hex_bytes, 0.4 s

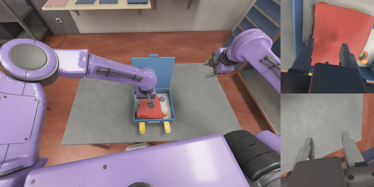R 334 414 374, -1 93 37, -2 -37 93, 52. L 27 568 279, 0 100 0, 100 0 3, 50. Base. Head -10 60. Camera 676, 0 87 50, 100 0 0

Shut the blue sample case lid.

8008008008008008007117F87806E78008008000B5800800800800800
